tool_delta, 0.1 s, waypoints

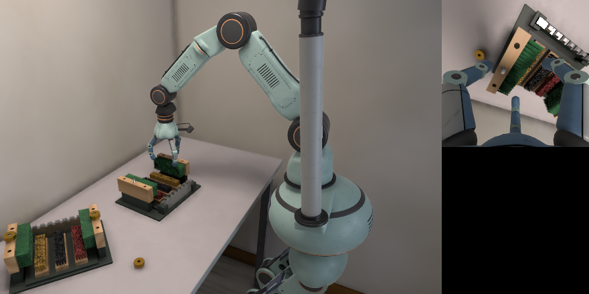R -193 589 1124, 1 100 1, -50 2 -87, 95, tips 0 -51 147, 50 29 147, -50 29 147. Base. Camera 714, 1 44 90, 100 -2 0

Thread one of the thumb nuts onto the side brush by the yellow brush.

R500500494500500500485t500510500i490494500m509494500 B500499500
